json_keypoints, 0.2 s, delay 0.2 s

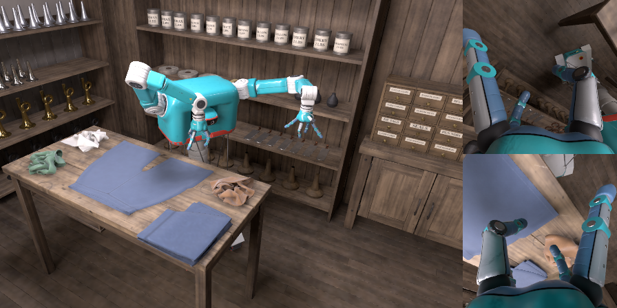R 309 -144 977, 0 0 -100, 87 50 0, 55, tips 0 -35 123, 93 0 111, 0 34 123, -93 0 111. L 541 319 1019, 0 0 -100, 41 -91 0, 55, tips 0 34 123, 95 0 110, 0 -34 123, -95 0 110. Base. Camera 1637 -809 1774, -73 47 -50, 53 85 3
{"right": {"points": [309.1, -144.1, 1097.2, 276.6, -162.7, 977.2, 341.7, -125.0, 977.3], "thumb": [0.0, -34.7, 122.9], "index": [93.2, 0.0, 111.2], "middle": [0.0, 33.9, 123.4], "ring": [-93.2, 0.0, 111.2]}, "left": {"points": [540.3, 319.0, 1139.2, 556.2, 285.3, 1019.2, 525.4, 353.3, 1019.2], "thumb": [0.0, 33.9, 123.0], "index": [95.0, 0.0, 109.7], "middle": [0.0, -34.1, 123.3], "ring": [-95.0, 0.0, 109.7]}, "base": [0.0, 0.0, 0.000]}

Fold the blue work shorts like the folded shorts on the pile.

{"right": {"points": [310.5, -144.2, 1096.3, 277.7, -162.8, 976.3, 343.3, -124.9, 976.4], "thumb": [0.0, -34.5, 122.9], "index": [96.4, 0.0, 108.0], "middle": [0.0, 34.2, 123.5], "ring": [-96.4, 0.0, 108.0]}, "left": {"points": [540.8, 320.9, 1138.6, 556.8, 287.2, 1018.6, 525.8, 355.3, 1018.7], "index": [96.9, 0.0, 108.6], "middle": [0.0, -34.4, 123.4], "ring": [-96.8, 0.0, 108.6]}, "base": [-0.4, -1.3, 0.022]}
